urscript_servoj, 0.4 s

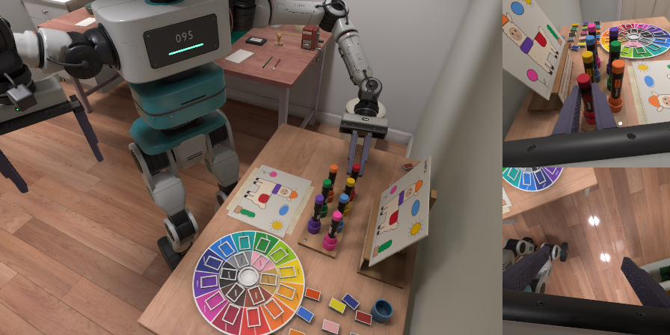R joints -2 114 22 115 -60 96 -149, 336 -381 337, 0 0 -100, 0 -100 0, 128. L joints 73 70 -100 89 -21 28 -90, 561 266 119, 52 -70 -50, -80 -59 0, 19. Torso joints 377. Base. Camera 912 -332 759, -59 41 -70, 59 81 -2
servoj([-0.0347, 1.9911, 0.3787, 2.0016, -1.0462, 1.6776, -2.5924]) # right
rq_move(0) # right
servoj([1.2810, 1.2140, -1.7526, 1.5538, -0.3691, 0.4964, -1.5766]) # left
rq_move(216) # left
set_torso([0.377])
set_base([0.000, 0.000, 0.0000])

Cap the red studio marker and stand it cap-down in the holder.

servoj([1.2832, 1.2119, -1.7557, 1.5502, -0.3706, 0.5003, -1.5692]) # left
rq_move(179) # left
set_base([0.000, 0.000, -0.0001])
